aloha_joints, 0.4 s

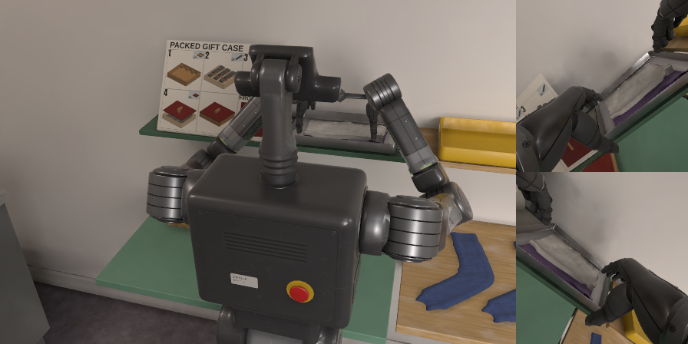R joints 62 15 -33 100 19 -95 31, 588 -104 1198, 31 0 -95, 95 10 31, 90, tips 15 -5 124, 21 100 126, 4 99 125, -13 98 122, -28 98 106. L joints 64 16 -37 100 21 -94 34, 589 94 1198, 31 0 -95, -94 11 -31, 89, tips 15 5 125, 21 -100 126, 3 -99 126, -13 -98 122, -28 -97 106. Torso joints 391. Base. Camera -705 -211 1788, 82 29 -50, 31 -95 -5
[1.112, 0.283, -0.647, 1.741, 0.365, -1.644, 0.590, 0.93, 0.015, 0.005, 0.125, 0.021, -0.100, 0.126, 0.003, -0.099, 0.126, -0.013, -0.098, 0.122, -0.028, -0.097, 0.106, 1.079, 0.266, -0.583, 1.750, 0.340, -1.660, 0.535, 0.94, 0.015, -0.005, 0.124, 0.021, 0.100, 0.126, 0.004, 0.099, 0.125, -0.013, 0.098, 0.122, -0.028, 0.098, 0.106, 0.391, 0.000, 0.000, 0.000]

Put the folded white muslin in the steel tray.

[1.041, 0.330, -0.649, 1.922, 0.316, -1.675, 0.639, 1.00, 0.015, 0.013, 0.123, 0.021, -0.105, 0.125, 0.004, -0.107, 0.126, -0.013, -0.107, 0.122, -0.028, -0.104, 0.102, 1.015, 0.324, -0.604, 1.928, 0.304, -1.680, 0.592, 1.00, 0.015, -0.013, 0.123, 0.021, 0.106, 0.124, 0.004, 0.107, 0.125, -0.013, 0.107, 0.121, -0.028, 0.105, 0.102, 0.391, 0.000, 0.000, 0.000]
